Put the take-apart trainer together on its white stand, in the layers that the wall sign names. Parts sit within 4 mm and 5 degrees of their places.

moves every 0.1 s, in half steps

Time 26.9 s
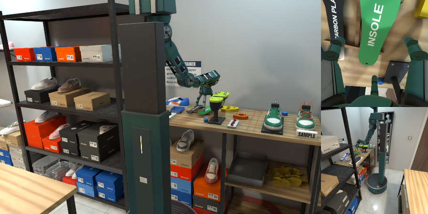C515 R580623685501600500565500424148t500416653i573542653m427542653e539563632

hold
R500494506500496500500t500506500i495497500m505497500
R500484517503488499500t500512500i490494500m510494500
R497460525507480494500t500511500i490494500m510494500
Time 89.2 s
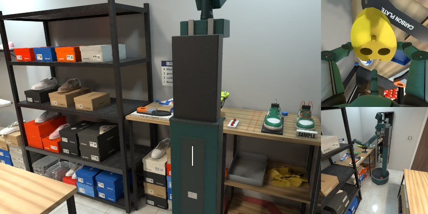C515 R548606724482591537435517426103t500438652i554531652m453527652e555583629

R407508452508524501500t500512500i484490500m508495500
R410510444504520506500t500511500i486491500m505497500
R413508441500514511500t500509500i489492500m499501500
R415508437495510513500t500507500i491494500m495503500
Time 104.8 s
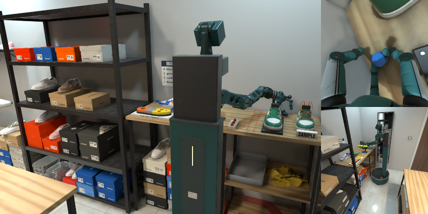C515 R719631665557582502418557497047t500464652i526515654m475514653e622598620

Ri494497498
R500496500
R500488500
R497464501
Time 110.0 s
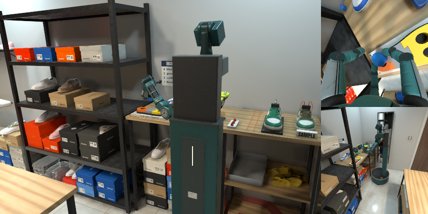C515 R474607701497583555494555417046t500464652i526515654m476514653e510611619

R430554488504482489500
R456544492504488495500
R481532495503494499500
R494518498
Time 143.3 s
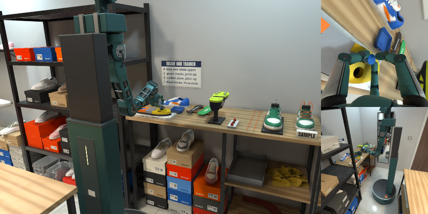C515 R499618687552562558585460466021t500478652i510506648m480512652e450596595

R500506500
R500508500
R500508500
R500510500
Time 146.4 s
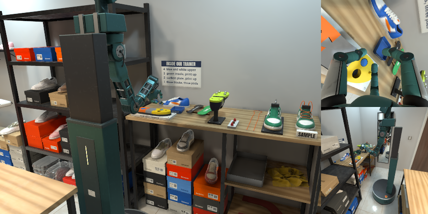C515 R494609692541566564590461482044t500469653i526515653m474515652e455593602

R448456551489462502500
R462468539491472501500
R474480522494482500500
R488490508498492499500
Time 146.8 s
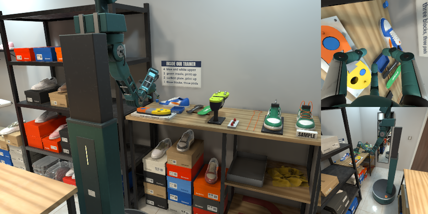C515 R485602701526570566592461505044t500469653i527515653m474515652e459588613

hold
hold
hold
hold
hold
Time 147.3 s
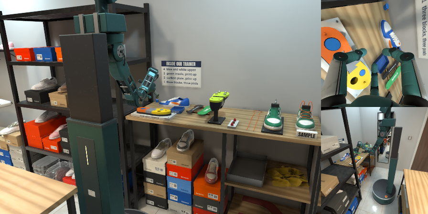C515 R484602701525570566592461506044t500469653i527515653m474515652e459587614

R500502500
hold
hold
hold
B503500500
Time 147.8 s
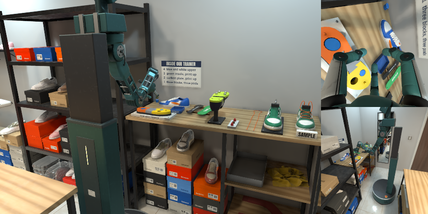C515 R484602701525570566592461506044t500469653i527515653m474515652e459587613

B514500500
B528500500
B541500500
B551500500
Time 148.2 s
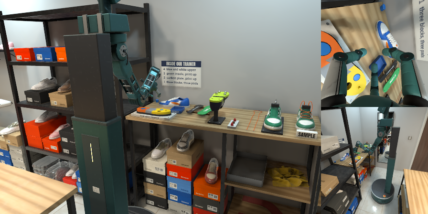C515 R489601709526570567592461506044t500469653i527515653m474515652e464588623

B558500500
B560500500
B558500500
B552500500
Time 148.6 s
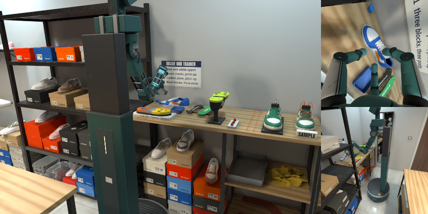C515 R502602733525570566592461506044t500469653i527515653m474515652e476587645

B543500500
B531500500
B516500500
hold
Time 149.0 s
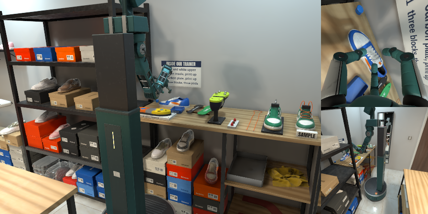C515 R509603746525571566592461506044t500469653i527515653m474515652e483587658

hold
hold
hold
hold
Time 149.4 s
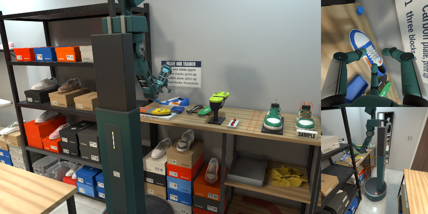C515 R508601744526570567592461506044t500469653i527515653m474515652e483587657

R495496518498496499500
R487486529499492497500
R476472551498484493500
R466462573497476492500
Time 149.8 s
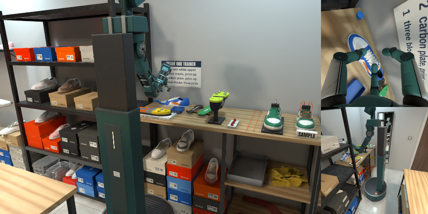C515 R506599751523570567590459512044t500469653i527515653m474515652e483584663

R460456588498472493500
R461456592500468494500
R461452590504460501500
R463450585509454510500
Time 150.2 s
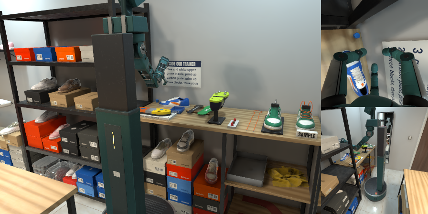C515 R497589771508570571583456534044t500469653i527515653m474515652e486569680

R469454576513454516500
R478462564513458516500
R485474546510472512500
R491486524505486508500
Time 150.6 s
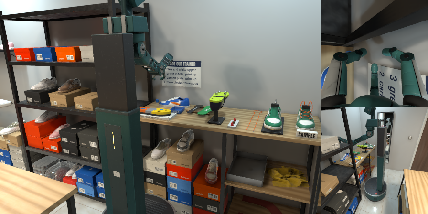C515 R490581785479563575574460554045t500469653i527515653m474515652e491550692

R495496509
R499498502500498500500
hold
hold
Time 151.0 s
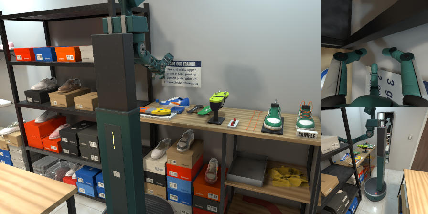C515 R490580787476562575573461556045t500469653i527515653m474515652e492547693

hold
hold
R498502499
R498510499e500514500
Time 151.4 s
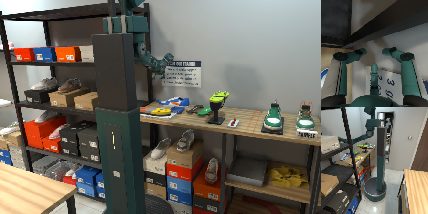C515 R490580787476562575573461556045t500469653i527515653m474515652e492547693

R500522500e500526500
R500534500e500536500
R502542501e501542498
R500552500e501548498
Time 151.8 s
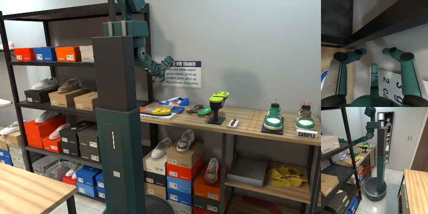C515 R490587787476562575573461556045t500469653i527515653m474515652e492555693

R500556500e501548498
R500552500e501548498
R500544500e500546500
R500542500e500544500
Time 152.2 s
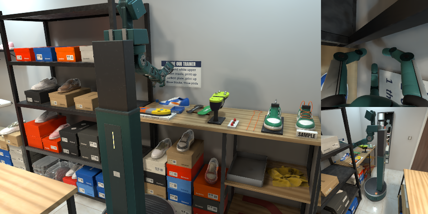C515 R490599787476562575573461556045t500469653i527515653m474515652e492565693

R500544500e500544500
R500544500e500544500
R500542500e500544500
R500542500e500546500
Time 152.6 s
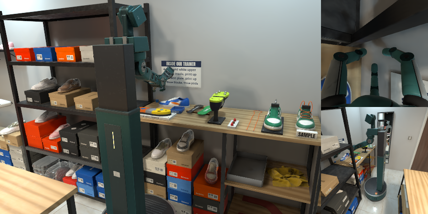C515 R490607787476562575573461556045t500469653i527515653m474515652e492575693

R500544500e500546500
R500546500e500546500
R500546500e500546500
R500544500e500546500
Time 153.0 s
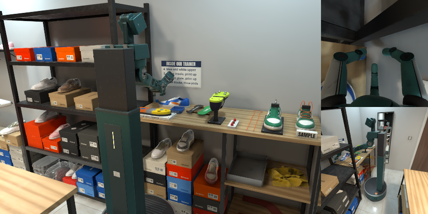C515 R490619787476562575573461556045t500469653i527515653m474515652e492585693

R500538500e500544500
R500528500e500538500
R500514500e500522500
hold
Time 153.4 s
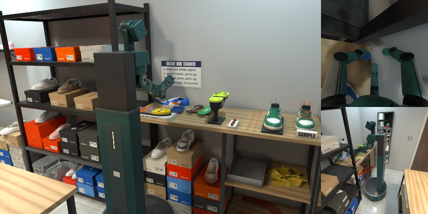C515 R490625787476562575573461556045t500469653i527515653m474515652e492593693

hold
hold
hold
hold
R497508501
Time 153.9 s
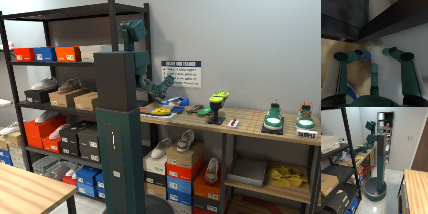C515 R490625787476562575573461556045t500469653i527515653m474515652e492593693

R494516500502500501500
R492524503
R493526508
R495522509
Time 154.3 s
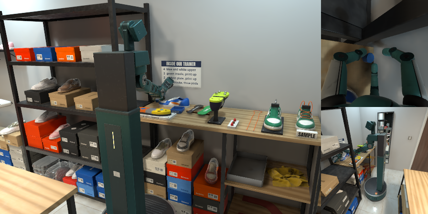C515 R488629787476561575574461555045t500469653i527515653m474515652e491593693

R497514507
R499506504
R500502500
hold
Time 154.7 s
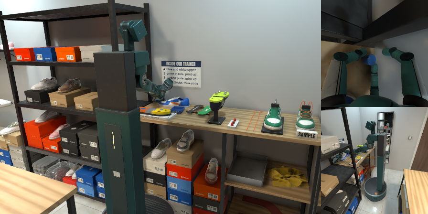C515 R488631788476561575573461555045t500469653i527515653m474515652e491592693

hold
Rt500506500i495497500m505497500
Rt500512500i490494500m510494500
Rt500511500i490494500m510494500
Rt500504498i495497498m504497498
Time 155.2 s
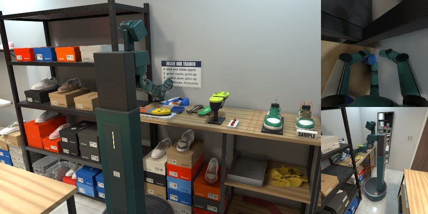C515 R488631788476561575573461555028t500477654i518510653m479512654e491592693

Rt500505496i495497496m508495495
Rt500508495i493496495m511494493
Rm510494495
Rt500509497m510494496
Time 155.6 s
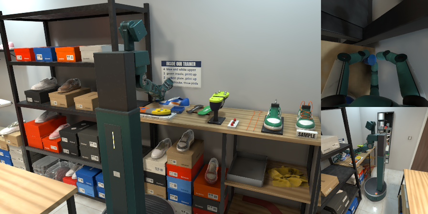C515 R488631788476561575573461555022t500477652i511506648m480511651e491592693

Ri498499500
hold
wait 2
R500498500
R500490500e500492500
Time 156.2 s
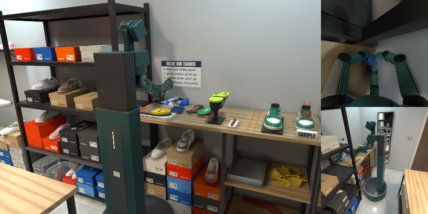C515 R488631788476561575573461555021t500478652i510506648m480512652e491592693

R500480500e500480500
R500472500e500470500
R501464498e500466500
R501454498e500462500
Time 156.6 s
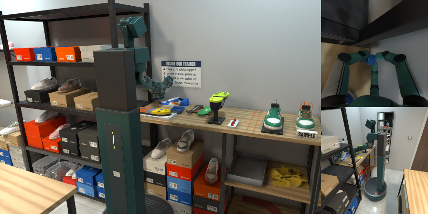C515 R488626788476561575573461555021t500478652i510506648m480512652e491587693

R500454500e500460500
R500458500e500462500
R498462499e498464499
R500462500e498462499
